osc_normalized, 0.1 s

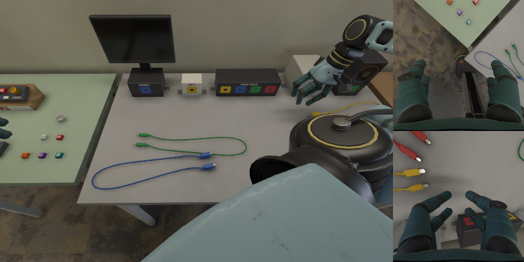R 211 -609 94, 13 20 -97, 53 82 24, 24, tips 19 -20 131, 19 20 131, -19 20 131, -19 -20 131. L 489 173 263, 0 0 -100, 0 -100 0, 112, tips 19 66 131, 19 -66 131, -19 -66 131, -19 66 131. Base. Head -40 55. Camera 107 -48 527, 44 -37 -82, -64 -77 0

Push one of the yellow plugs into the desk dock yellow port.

[-0.011, -0.013, 0.001, 0.001, 0.001, -0.202, 0.57, 0.000, 0.000, 0.000, 0.000, 0.000, 0.000, 0.000, 0.000, 0.000, 0.000, 0.000, 0.000, 0.000, 0.000, 0.000, 0.000, 0.000, 0.000, -1.00, 0.000, 0.000, 0.000, 0.000, 0.000, 0.000, 0.000, 0.000, 0.000, 0.000, 0.000, 0.000, 0.000, 0.000, 0.000, 0.000, 0.000]
